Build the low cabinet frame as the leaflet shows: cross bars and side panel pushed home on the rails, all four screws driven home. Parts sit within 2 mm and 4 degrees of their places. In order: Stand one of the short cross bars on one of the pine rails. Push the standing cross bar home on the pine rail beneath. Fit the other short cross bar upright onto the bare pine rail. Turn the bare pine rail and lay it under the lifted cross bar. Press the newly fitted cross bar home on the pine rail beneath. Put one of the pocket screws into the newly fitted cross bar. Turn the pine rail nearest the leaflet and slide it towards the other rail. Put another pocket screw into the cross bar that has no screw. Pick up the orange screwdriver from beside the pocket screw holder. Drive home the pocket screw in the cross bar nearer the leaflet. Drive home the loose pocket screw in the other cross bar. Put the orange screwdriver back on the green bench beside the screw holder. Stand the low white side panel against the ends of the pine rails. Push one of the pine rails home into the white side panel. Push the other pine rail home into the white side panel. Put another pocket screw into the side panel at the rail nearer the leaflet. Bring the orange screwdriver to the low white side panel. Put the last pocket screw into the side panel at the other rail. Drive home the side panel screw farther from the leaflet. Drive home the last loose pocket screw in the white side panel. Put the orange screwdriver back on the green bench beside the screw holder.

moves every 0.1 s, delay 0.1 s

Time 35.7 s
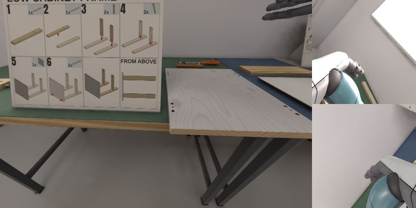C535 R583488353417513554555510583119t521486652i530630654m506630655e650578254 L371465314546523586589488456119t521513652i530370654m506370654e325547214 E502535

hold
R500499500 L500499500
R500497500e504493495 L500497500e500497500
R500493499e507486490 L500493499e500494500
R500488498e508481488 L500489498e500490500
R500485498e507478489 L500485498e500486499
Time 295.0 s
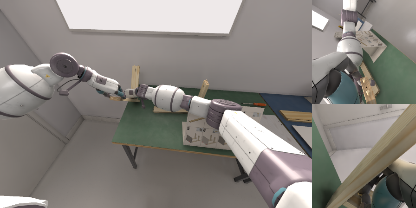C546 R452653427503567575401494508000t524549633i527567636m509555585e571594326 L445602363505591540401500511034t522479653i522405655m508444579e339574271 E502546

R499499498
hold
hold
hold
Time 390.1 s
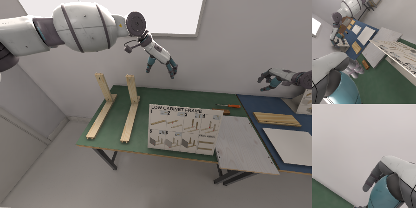C546 R666605395504593536506463593024t522527654i522588655m509554593e656595242 L505581390502596529403495523119t521513652i533371653m509370655e383525326 E502546

R503545524491500501500 Lt500489500i500512500m500510500
R503551526490500501500 Lt500489500i500511500m500511500
R504551526489501501500 Lt500489500i500510500m500511500
R503550525489501501500 Lt500489500i500511500m500511500
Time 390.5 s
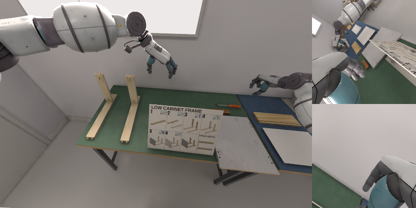C546 R667623403502597525506475597024t522527654i522588655m509554593e651599254 L505582390502596529403495523095t521499653i533385654m509380654e383524326 E502546

R503550525490501500500 Lt500489500i500511500m500511500
R503551525490500500500 Lt500488500i500511500m500511500
R503550525490500500500 Lt500489500i500511500m500511500
R503542522492501500500 Lt500492500i500505500m500512500
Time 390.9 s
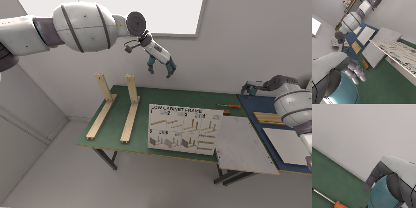C546 R669643413501600510507490599024t522527654i522588655m509554593e642601272 L505581390502596529403495523069t521486653i533399654m509394654e383524326 E502546

R502532516494501500500 Lt500499500i500505500m500505500
R501517508 Lt500499500m500505500
R501505502499500499500 Li500501500m500501500
R501500499 Lt501492499i500504500m500505499
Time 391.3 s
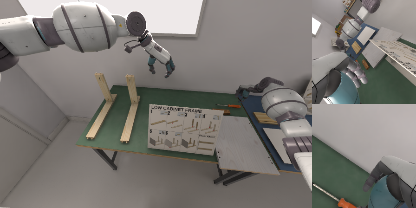C546 R670657419499600500507500600024t522527654i522588655m509554593e633599286 L505582390502596529403495523054t521479653i533406654m509404655e383524325 E502546

Lt500499500i501500500m500502500
Lt500496500i500502500m500503500
Lt500502500i500498500m500499500
R500500501 Li500499500
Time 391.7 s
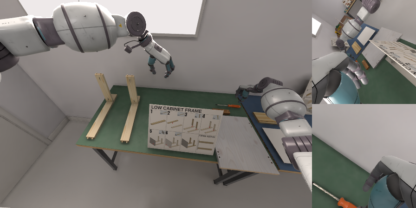C546 R670657420500600500507500600024t522527654i522588655m509554593e633599287 L505581390502596529403495523048t522476653i534408654m509407654e383525326 E502546

R500500501 L500500501t500502500m500499500
hold
hold
hold
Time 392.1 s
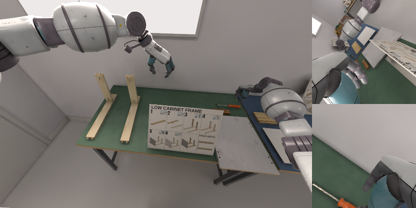C546 R670657420500600500507500600024t522527654i522588655m509554593e633599287 L505581390502596529403495523050t522477653i534407654m509406654e383525326 E502546

R499513499500503500500
R499527497500506500500
R498538497
R500536499
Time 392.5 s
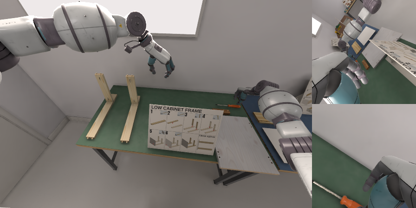C546 R669664419500600500512500599024t522527654i522588655m509554593e632601287 L505582390502596529403495523050t522477653i534407654m509406654e383525326 E502546

R500528500
R500521500
R500514500
R499510500
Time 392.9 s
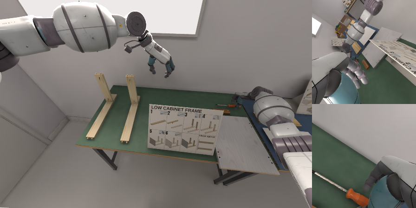C546 R670674419500600500513500599024t522527654i522588655m509554593e628604288 L505581390502596529403495523050t522477653i534407654m509406654e383525326 E502546

R500506500
hold
R500500500
hold
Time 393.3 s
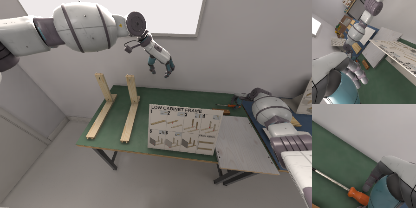C546 R669676419500600500513500599024t522527654i522588655m509554593e627604289 L505581390502596529403495523050t522477653i534407654m509406654e383525326 E502546

hold
R501501499
R501502498
hold
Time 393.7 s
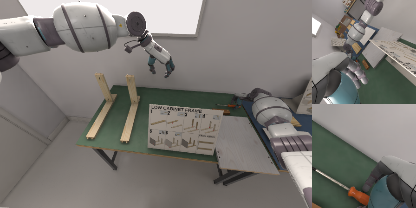C546 R670677419500600500513500599024t522527654i522588655m509554593e627604289 L505581390502596529403495523050t522477653i534407654m509406654e383525326 E502546

hold
hold
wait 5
R500500499
hold
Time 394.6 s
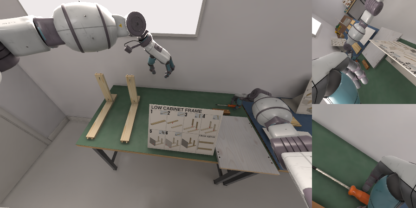C546 R670677418500600500513500599024t522527654i522588655m509554593e627604289 L505582390502596529403495523050t522477653i534407654m509406654e383525326 E502546

hold
hold
R501502500
R500503500
hold
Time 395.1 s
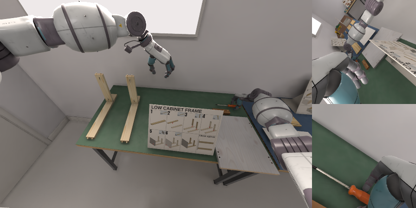C546 R670677418500600500513500599024t522527654i522588655m509554593e627605288 L505581390502596529403495523050t522477653i534407654m509406654e383525326 E502546

hold
R500501500t500501499
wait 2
R500500500i499500500
R500499500i500499500
Rt500503500i500496500 L500500500
hold
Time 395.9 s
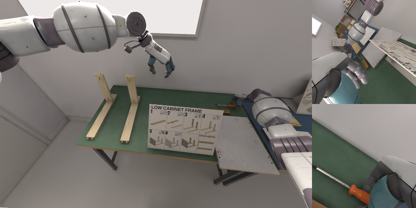C546 R670678418500600500513500599022t522528653i522588655m509554593e627605288 L505582390502596529403495523050t522477653i534407654m509406654e383525326 E502546

Ri501496500
R500499500t500503500i501496500
Ri500496500
Rt499503500i500496500
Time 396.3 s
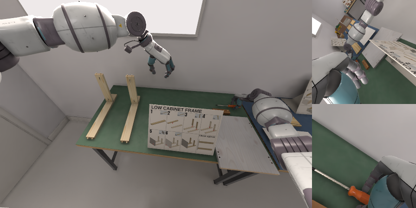C546 R670677418500600500513500599017t522531653i523584655m509554593e627605288 L505582390502596529403495523050t522477653i534407654m509406654e383525326 E502546

Rt499503500i500496500
Ri501495500
Rt500503500i500495500
Rt500503500i500499500
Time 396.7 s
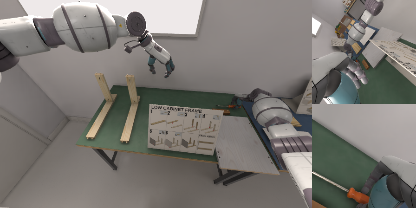C546 R670677418500600500513500599012t521535653i523580655m509554593e627605288 L505582390502596529403495523050t522477653i534407654m509406654e383525326 E502546

Ri501496499
Rt501512497i502488496m500500497
Rt502520494i503479493m500499496
Rt502522493i503478492
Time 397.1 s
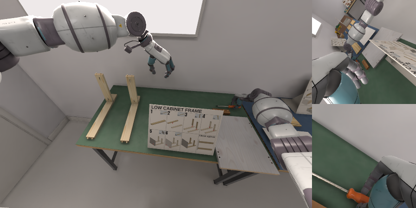C546 R670677418500600500513500599009t521536653i524577654m509554591e627605288 L505582390502596529403495523050t522477653i534407654m509406654e383525326 E502546

Rt503522493m500500496
Rm500500496
Rm500500496
Rm500500496
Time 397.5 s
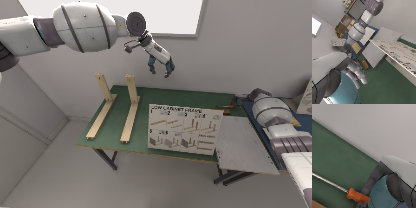C546 R670677418500600500513500599008t521537653i524576654m509554586e627605288 L505582390502596529403495523050t522477653i534407654m509406654e383525326 E502546

hold
R500499500m500500496
R500498500
R500494500m500500497
